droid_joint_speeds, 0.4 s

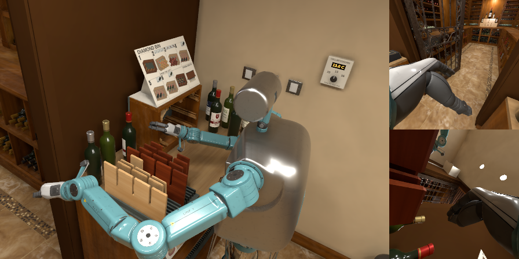R joints 19 32 -24 105 -3 16 -13, 566 -150 294, 98 18 3, -15 72 67, 0, tips 13 43 123, 22 51 126, 4 52 125. L joints 67 55 -57 81 55 -45 77, 669 360 254, 41 -52 -75, -80 -60 -3, 96, tips 16 9 124, 21 -100 126, 4 -103 126. Torso joints 360. Base. Camera -19 944 1053, 27 -81 -52, -92 -37 10

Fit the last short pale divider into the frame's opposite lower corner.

[0.04, 0.07, -0.08, 0.11, 0.01, -0.23, 0.06, 1.00, -0.001, -0.014, 0.002, 0.004, 0.013, 0.003, 0.000, 0.009, 0.000, 0.00, 0.00, 0.00, 0.00, 0.00, 0.00, 0.00, 0.00, 0.000, 0.000, 0.000, 0.000, 0.000, 0.000, 0.000, 0.000, 0.000, 0.000, 0.000, 0.000, 0.000]
